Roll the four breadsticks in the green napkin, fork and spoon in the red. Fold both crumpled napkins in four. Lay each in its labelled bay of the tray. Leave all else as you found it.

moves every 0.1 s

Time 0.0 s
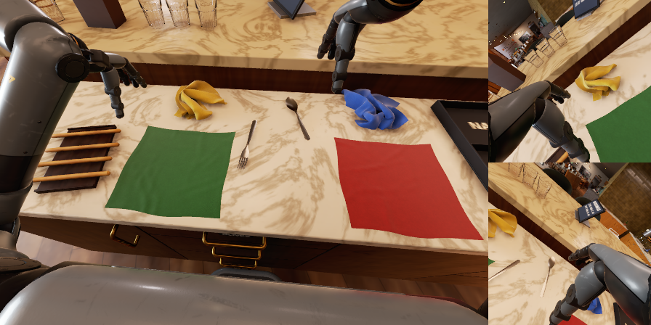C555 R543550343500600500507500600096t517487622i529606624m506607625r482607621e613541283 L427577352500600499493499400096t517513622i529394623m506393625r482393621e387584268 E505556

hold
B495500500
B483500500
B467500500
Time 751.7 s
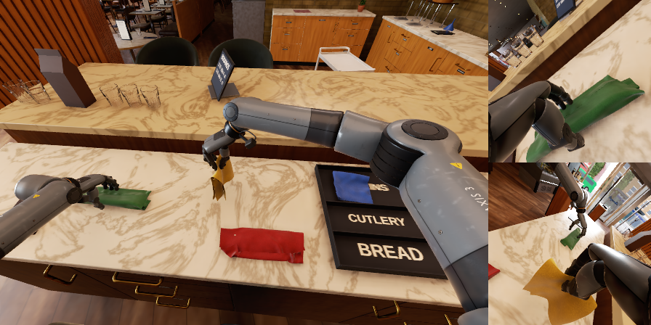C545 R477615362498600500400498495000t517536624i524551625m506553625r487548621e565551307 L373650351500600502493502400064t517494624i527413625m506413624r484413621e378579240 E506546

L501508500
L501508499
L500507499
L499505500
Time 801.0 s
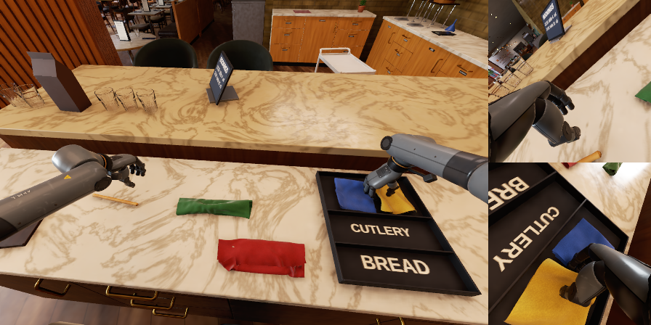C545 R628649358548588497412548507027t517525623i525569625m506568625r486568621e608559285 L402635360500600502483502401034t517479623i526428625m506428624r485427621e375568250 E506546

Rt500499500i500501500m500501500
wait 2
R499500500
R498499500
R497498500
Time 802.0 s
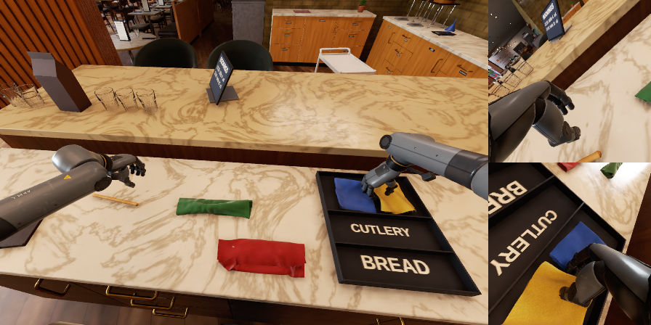C545 R626647359546589497412546507026t517525623i525568625m506568624r485568621e609557284 L402635360500600502483502401034t517479623i526428625m506428624r485427621e375568250 E506546

R495492500500500502500
R496491499500500503500e502491498
R496491499500500503500e502492499
R496489499500501503500
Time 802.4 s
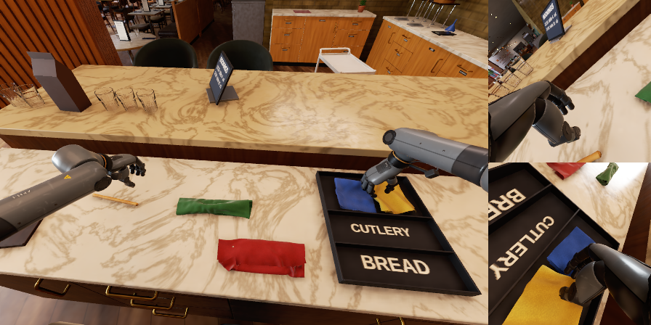C545 R624644359543590497410543507026t517525623i525568625m506568624r485568621e610554283 L402635360500600502483502401034t517479623i526428625m506428624r485427621e375567250 E506546

R496487499500502503500
R497484498500502503500
R496483497501503504500
R496480497501504505500
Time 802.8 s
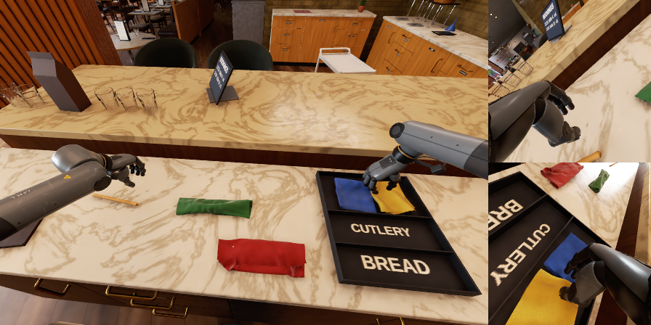C545 R622637358538592497408539510026t517525623i525568625m506568624r485568621e613551280 L402635360500600502483502401034t517479623i526428625m506428624r485427621e375567250 E506546

R497479497500505505500
R498479496500505505500
R498480497501504504500
R498483497501503503500
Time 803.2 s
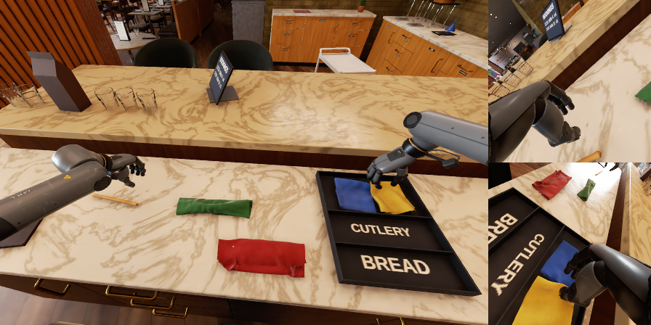C545 R621628356532595495407532517026t517525623i525568625m506568624r485568621e616547276 L402635360500600502483502401034t517479623i526428625m506428624r485427621e375567250 E506546

R498488498500502503500
R499494499
R500498500500501501500
hold
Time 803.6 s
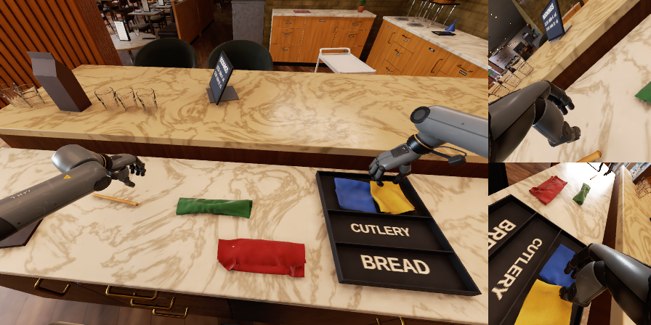C545 R620625356529596495406529519026t517525623i525568625m506568624r485568621e617545275 L402635360500600502483502401034t517479623i526428625m506428624r485427621e375567250 E506546

hold
hold
Lt500504501i500495501m500504498r500501500
Lt500514502i502484502m500516488r501511495
Lt500525501i502474501m500526470r502529476
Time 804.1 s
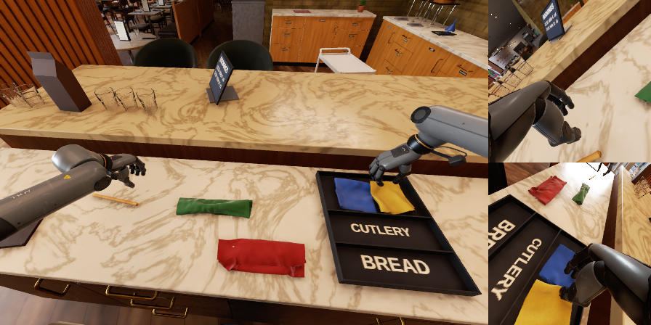C545 R620625356529596495406529519026t517525623i525568625m506568624r485568621e617546275 L402635360500600502483502401039t517484624i526421626m506434621r485430620e375567250 E506546

Lt500528498i502475498m500523461r502531456
Lt501521497i502483497m500512468r501518458
Lr500505474
Lt500504499m500502493r500499489
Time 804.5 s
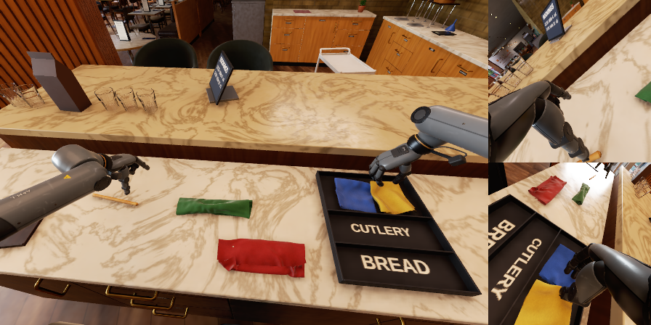C545 R620625356529596495406529519026t517525623i525568625m506568624r485568621e617545275 L402635360500600502483502401068t517511622i529396624m506457580r487460573e375567250 E506546

Lm500500495r500500494
hold
Lm500499498
Li500502501
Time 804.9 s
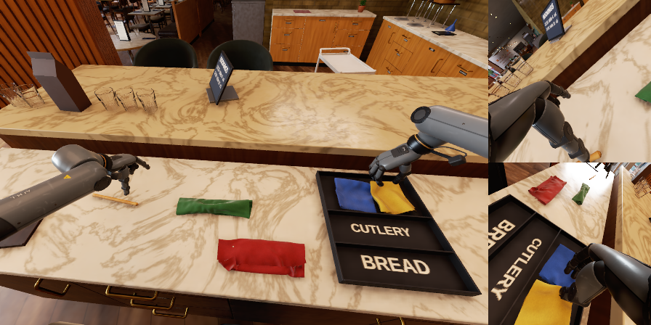C545 R620625356529596495406529519026t517525623i525568625m506568624r485568621e617545275 L402635360500600502483502401070t517513622i529395624m506457575r487460567e375567250 E506546

R497499499500502500500t500494500i501506500m500506500r499506500 L498500500t500495502i499511502
R492498499500505501500t500489500i501512500m500512500r499511500 L495500500t500489502i499516501
R485496498500509502500t500484500i502516500m500515500r499516500e503492494 L491501500i499513499
R479495498501512503500t500483500i502516500m500517500r499516500e505491491 L487502499t500490500i500509493
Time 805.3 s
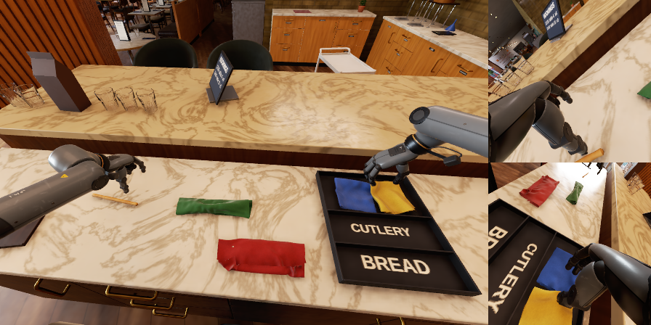C545 R615624355526596492408527528052t517513624i527582625m506581624r484582621e618544273 L399635360500600502483502401052t517502624i527411624m506457575r487460567e375567250 E506546

R474494498501515503500m500511500e506491487 L483502499500501500500t500491495i500510487
R471495497502516504500e506490488 L482502499t500490491i499511486
R470496497502517504500 L482502500t500488485i499510490
R470496497502517504500 L483502500t500489488i499510496
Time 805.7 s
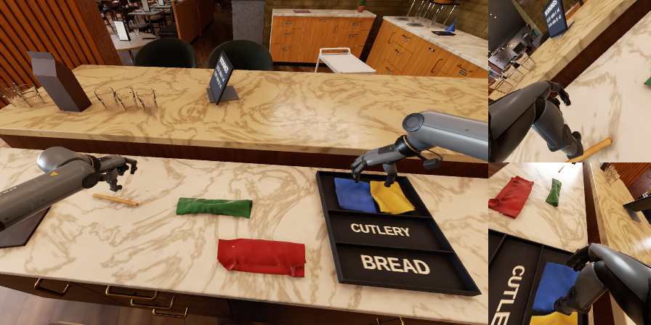C545 R603622354519598489416522550069t517504624i527589625m506590624r484590621e620540268 L391636360500600502482502402030t517488613i527425609m506457575r487460567e375565250 E506546

R470497497502516503500 L483502500499501500500t500490492i499510499
R470497497502515503500 L483503499t500490497i500505500
R470498497503515503500 L484503499t500489499i500505500
R470499497503515503500 L485504499t500499499i500501499m500500499r500500499
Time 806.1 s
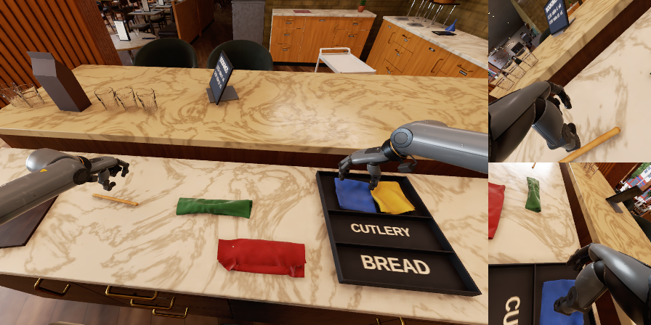C545 R589621352512599489429516569069t517504624i527589625m506590624r484590621e622537263 L384638359500600501482501402014t517475608i526433609m506457575r487460567e375563250 E506546

R469499496502514502500 L486503499t500498499i499505498m500500497r500500497
R469499496502514502500 L487503499500501500500t500501500i500501500m500499500r500500499
R470500497503514502500e500495498 L487504499t500498501m500500501r500500501
R470500497503513502500 L488504499
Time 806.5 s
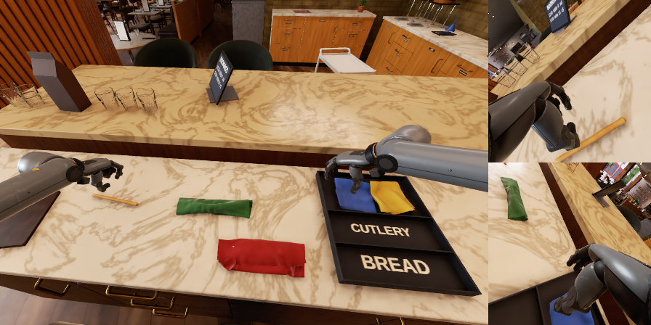C545 R576621351507599490445512583069t517504624i527589625m506590624r484590621e622535262 L379639359501600501481501402013t517475608i526435609m506456575r487460566e375564250 E506546

R468499497502512502500 L488504499t500496499i499504499m500500499r500500499
R468501496502512502500 L489504499t500498500i500500501m500500501r500500501
R469502497503512501500 L489504499t500497499i500502499m500500499r500500499
R470503497503512501500 L489504499500501500500t500500501i500498501m500500501r500500501
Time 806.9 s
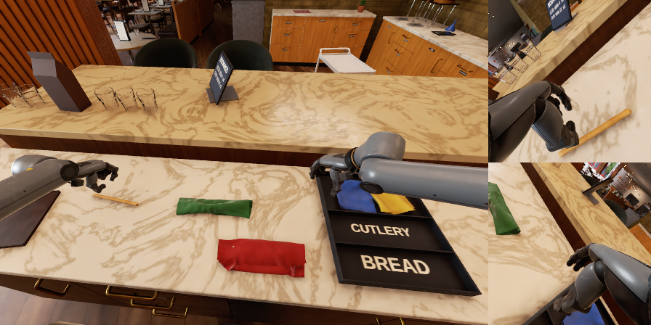C545 R562621349503600493460508591069t517504624i527589625m506590624r484590621e622537264 L374641358501600501480501402009t517472607i525437608m506456574r487460566e375565250 E506546

R470504497502512501500 L489505499
R469504497502511501500 L490505499
R468506497502510501500 L490505499499500501500
R469507497502510501500 L490505499
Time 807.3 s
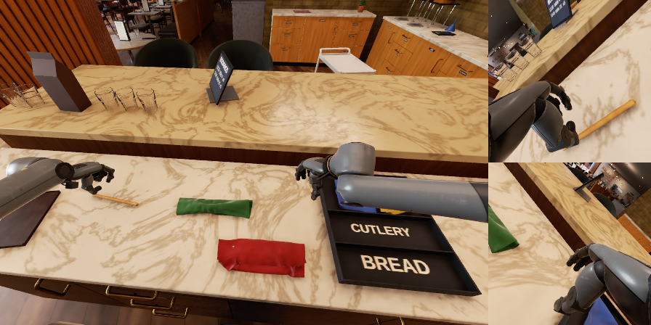C545 R550623348501600495474506596069t517504624i527589625m506590624r484590621e620543270 L370643358500600501480501402011t517473608i526435609m506456575r487460567e375566251 E506546

R469508496502510500500e490514520 L491506499
R469509497502510500500e487514522 L492506498500501500500e501503501
R469510497502510500500 L492506498
R469511496502509500500 L491506499
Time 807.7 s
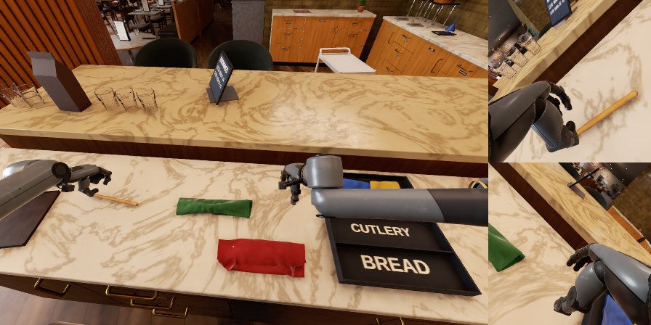C545 R537627347500600497489503599069t517504624i527589625m506590624r484590621e614550279 L366646357500600500479500402011t517473608i526435609m506456575r487460567e376568251 E506546

R469511496502508500500 L492505499
R469512497501508500500 L493506498
R470512497501508500500e477517521 L494506499
R472511497501507500500e477514519 L495506499
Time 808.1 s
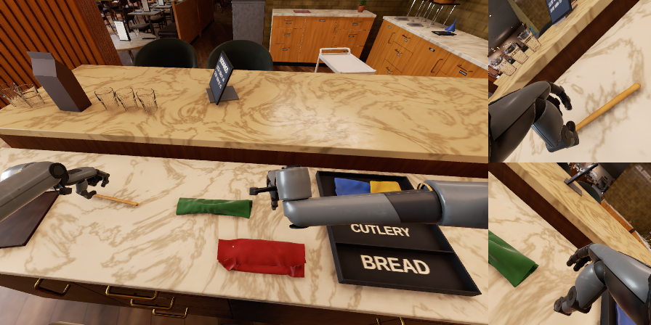C545 R522633345500600499503501600069t517504624i527589625m506590624r484590621e605559288 L363649357500600501479501402011t517473608i526435609m506456575r487460567e376570252 E506546

R477509498501505500500 L496504499499501500500
R483508498501503500500 L497503499
R491505498500502500500 L499501499500500500500
L500501499
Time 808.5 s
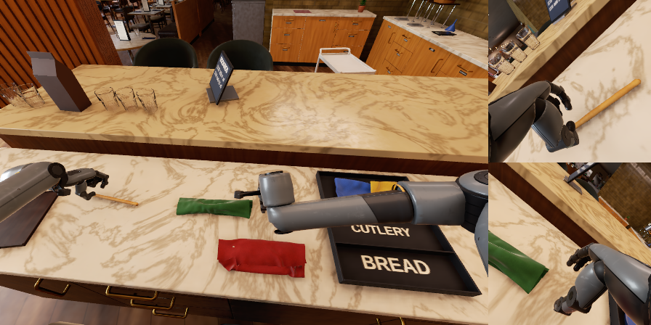C545 R516636344500600500507500600069t517504624i527589625m506590624r484590621e598563292 L362650356500600500478500402011t517473608i526435609m506456575r487460567e377571253 E506546

R500499500
hold
hold
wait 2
R501500500
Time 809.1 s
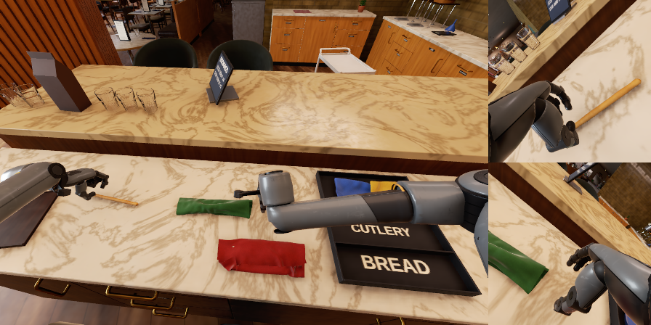C545 R516635344500600499507501600069t517504624i527589625m506590624r484590621e598563292 L362650356500600500478500402011t517473608i526435609m506456575r487460567e377572253 E506546

hold
hold
R498500501t500502500i500501500m500499500r500499500
R489500501r500497500 L499501500i500499500
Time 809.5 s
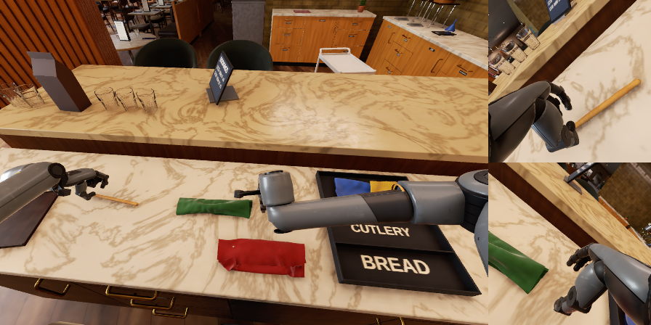C545 R515636345500600499507501600069t517504623i527589625m506590624r484590621e598563293 L361650356500600500478500402011t517473608i526435609m506456575r487460567e377571253 E506546

R478500502t500507500i500498500m500498500 L498502500
R465501502501499500500t500502500i500499500m500498500e471507516 L498503501
R454502503t500503500m500499500e462508519 L497504501
R450503504t500498500i500498500m500499500e457509518 L496505501
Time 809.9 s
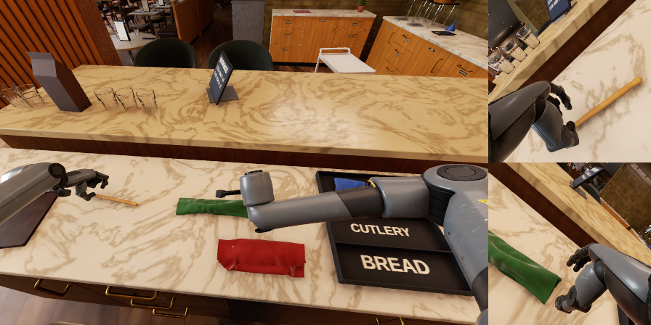C545 R501636346500600500506500600064t517508624i527589625m506588624r484587621e586566299 L360651357500600500478500402011t517473608i526434609m506456575r487460567e377573254 E506546

R451503504501499500500e457509514 L496505500
R457503502e461508510 L497505500
R464504501e466508506 L499505500
R473505502e474507503 L499505500
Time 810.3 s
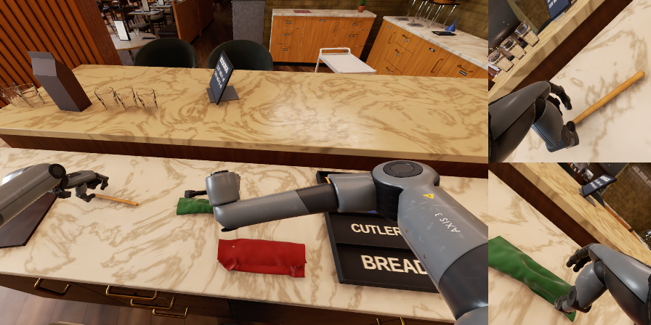C545 R483638347500600500506500600064t517507624i527587625m506587625r484587621e569570303 L359654357500600500478500402011t517473608i526434609m506456575r487460567e378574255 E506546

R480505502e480504502 L499504500
R487507501 L500505500
R492509500 L500505500
R496511500 L500505500
